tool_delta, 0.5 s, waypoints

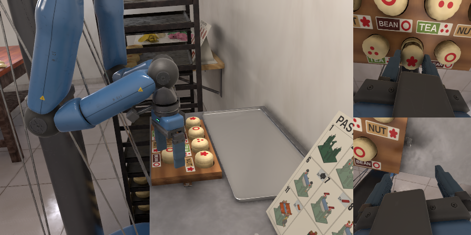R -47 420 713, 0 100 0, 47 1 -88, 94. L -60 458 937, 0 100 0, -2 0 -100, 47. Base. Camera 544, -3 40 91, 100 7 0

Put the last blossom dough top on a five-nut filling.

R500500500 L498501508500499500498 B500500500
